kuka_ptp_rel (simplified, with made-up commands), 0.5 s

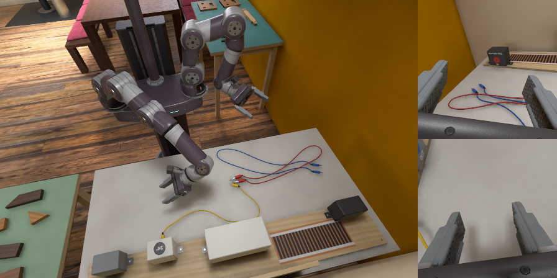R joints -38 68 31 24 138 -93 135, 504 -27 92, 7 -80 -60, -100 -9 1, 61. L joints 79 7 56 134 -48 -97 144, 278 436 258, 85 52 -7, 45 -80 -40, 94. Torso joints 722. Base. Camera 878 118 897, -60 9 -79, 21 98 -5

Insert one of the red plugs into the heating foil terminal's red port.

R: PTP_REL {A1 -0.06, A2 0.26, A3 -0.26, A4 -0.13, A5 0.00, A6 -0.17, A7 -0.06}
L: PTP_REL {A1 0.02, A2 0.12, A3 -0.07, A4 -0.16, A5 -0.01, A6 0.12, A7 0.12}
SET_base({forward 0.0, left 56.6, turn_left 0.00})
